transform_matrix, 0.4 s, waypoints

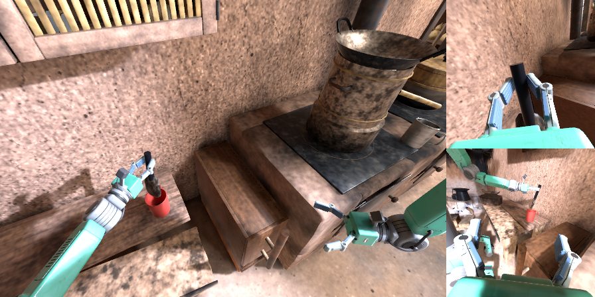R 311 -353 269, 39 92 -7, 91 -40 -12, 116. L 660 114 289, 82 -57 1, -57 -82 -2, 23. Base. Camera 122 -23 829, 69 -18 -70, -25 -97 0
right matrix: 0.138 0.910 0.391 0.311 0.017 -0.397 0.918 -0.353 0.990 -0.120 -0.070 0.269; gripper: 0.116
left matrix: -0.015 -0.568 0.823 0.660 -0.013 -0.823 -0.568 0.114 1.000 -0.019 0.005 0.289; gripper: 0.023
base: 0.000 0.000 0.000

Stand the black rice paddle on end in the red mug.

right matrix: 0.137 0.910 0.391 0.311 0.018 -0.397 0.918 -0.353 0.990 -0.119 -0.071 0.269
left matrix: -0.032 -0.546 0.837 0.673 0.016 -0.837 -0.546 0.114 0.999 -0.004 0.035 0.291; gripper: 0.000
